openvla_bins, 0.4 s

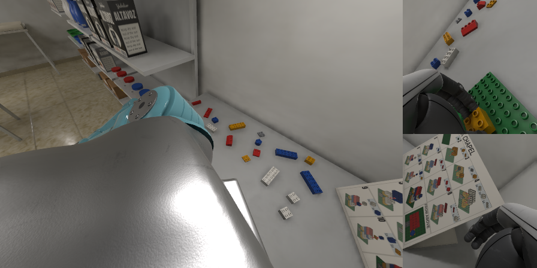R 449 445 68, 0 66 75, 88 -36 32, 51, tips 15 14 124, 21 80 125, 4 79 125. L -186 8 728, 0 67 75, -96 22 -20, 26, tips 15 -26 124, 23 -67 125, 7 -67 125. Base. Head 78 49. Camera 583, 0 -66 -75

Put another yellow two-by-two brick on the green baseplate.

128 128 128 128 128 128 136 128 128 128 128 128 128 128 128 128 127 129 128 128 128 128 27 128 128 128 128 128 128 128 128 128 128 128 128 128 128
